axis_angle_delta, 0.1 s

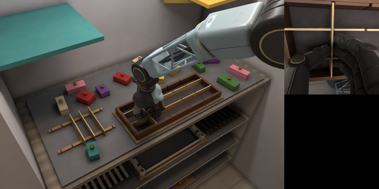R 736 53 53, 11 -15 -98, -33 -94 11, 1, tips 0 -13 176, 30 11 179, 0 11 178, -30 12 179. Camera 316 611 793, 46 -58 -67, -78 -63 0

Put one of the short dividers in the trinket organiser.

position: 0.0 0.0 -0.1; rotation: 0.35 0.93 0.13 0.1; gripper: 0.3; thumb: 0.0 -0.1 0.0; index: 0.0 0.0 0.0; middle: 0.0 0.0 0.0; ring: 0.0 0.1 0.0
